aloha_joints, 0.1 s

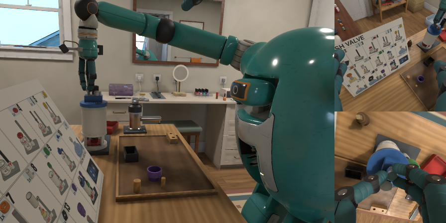R joints 110 48 -82 59 101 -96 101, 602 -208 224, 1 -4 -100, 38 -92 4, 6, tips 0 -12 144, 12 11 146, -12 11 146. L joints 56 95 4 126 -78 69 -66, 425 231 425, 70 -45 -56, -57 -82 -4, 126, tips 0 75 145, 12 -74 147, -12 -74 147. Torso joints 468. Base. Camera 495 589 333, -19 -95 -23, -98 18 5
[0.971, 1.661, 0.078, 2.202, -1.358, 1.204, -1.158, 1.00, 0.000, 0.075, 0.145, 0.012, -0.074, 0.147, -0.012, -0.074, 0.147, 1.913, 0.846, -1.426, 1.030, 1.771, -1.670, 1.768, 0.05, 0.000, -0.012, 0.144, 0.012, 0.011, 0.146, -0.012, 0.011, 0.146, 0.468, 0.000, 0.000, 0.000]

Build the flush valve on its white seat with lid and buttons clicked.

[0.971, 1.661, 0.078, 2.202, -1.359, 1.204, -1.158, 1.00, 0.000, 0.075, 0.145, 0.012, -0.074, 0.147, -0.012, -0.074, 0.147, 1.907, 0.848, -1.425, 1.036, 1.769, -1.664, 1.770, 0.00, 0.000, 0.008, 0.134, 0.012, -0.006, 0.138, -0.012, -0.006, 0.138, 0.468, 0.000, 0.000, 0.000]
